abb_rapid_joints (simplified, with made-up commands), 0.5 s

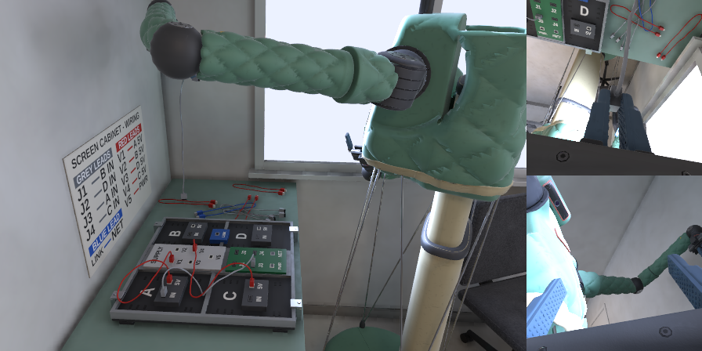R joints -45 28 -11 130 -8 77 58, 244 -188 1178, 20 47 86, 98 -15 -14, 110. L joints 103 48 -92 95 -55 102 -102, 737 234 1443, -39 -19 -90, 44 -90 1, 11. Torso joints 936. Base. Camera -108 1272 1664, 44 -80 -41, -88 -48 1
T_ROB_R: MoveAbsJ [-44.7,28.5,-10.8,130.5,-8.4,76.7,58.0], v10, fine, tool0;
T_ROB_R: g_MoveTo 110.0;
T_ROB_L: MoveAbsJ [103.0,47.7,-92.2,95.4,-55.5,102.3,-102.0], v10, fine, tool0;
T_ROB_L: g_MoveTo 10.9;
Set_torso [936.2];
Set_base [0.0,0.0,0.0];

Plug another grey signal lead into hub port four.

T_ROB_R: MoveAbsJ [-44.8,28.5,-10.8,130.5,-8.4,76.8,57.9], v10, fine, tool0;
T_ROB_L: MoveAbsJ [104.5,49.2,-90.9,97.1,-55.8,102.3,-100.5], v30, fine, tool0;
T_ROB_L: g_MoveTo 0.0;
